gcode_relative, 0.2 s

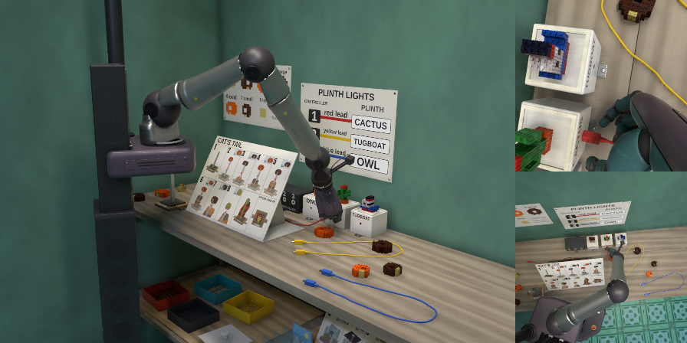R 589 -106 63, 27 76 -59, 19 -64 -74, 25, tips 13 22 124, 15 80 125, 7 44 67, -10 41 60, -22 40 54. Base. Camera -137 -1597 602, 29 93 -24, 95 -30 0

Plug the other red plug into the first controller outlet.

G91 G1 X-8.1 Y1.0 Z31.6 A-3.1 B1.1 C3.0 S27.3
M100 (thumb) 0.3 -1.1 -0.7
M100 (index) -0.1 -3.2 0.5
M100 (middle) -1.0 -0.7 2.9
M100 (ring) 0.1 0.8 0.7
M100 (little) -0.8 0.4 -1.0
M100 (base) -0.2 0.0 0.0
